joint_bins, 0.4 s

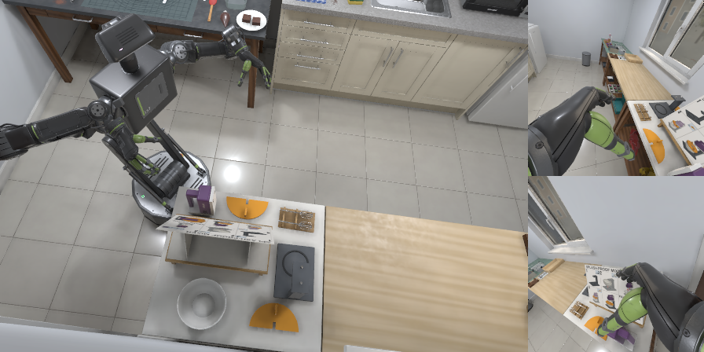R joints 20 117 27 144 -94 69 -39, 366 -244 1294, 66 49 -57, 59 -81 -1, 96, tips 15 -12 123, 21 106 124, 4 106 125, -13 107 122, -28 104 102. L joints 35 60 11 134 70 -91 89, 423 269 1218, 41 -66 -63, -86 -51 -2, 96, tips 15 12 123, 21 -106 124, 4 -106 125, -13 -107 122, -28 -104 102. Torso joints 452. Base. Camera 918 -581 2295, -19 42 -89, 84 54 8

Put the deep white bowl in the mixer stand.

127 129 128 128 128 127 129 255 128 128 128 128 128 128 128 128 128 128 128 128 128 128 128 128 128 128 128 128 128 127 255 128 128 128 128 128 128 128 128 128 128 128 128 128 128 128 128 107 55 159
